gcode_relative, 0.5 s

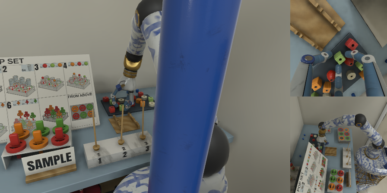R 599 -27 34, 7 18 -98, 97 24 11, 39, tips 0 -27 146, 24 13 146, -24 14 146. Base. Camera -178 248 438, 82 -41 -40, -43 -90 5

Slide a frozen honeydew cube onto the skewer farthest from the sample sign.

G91 G1 X0.1 Y0.3 Z-2.9 A0.0 B0.0 C0.0 S30.9
M100 (thumb) 0.0 4.3 0.4
M100 (index) -2.9 -1.9 -0.1
M100 (middle) 4.4 -2.1 -0.1
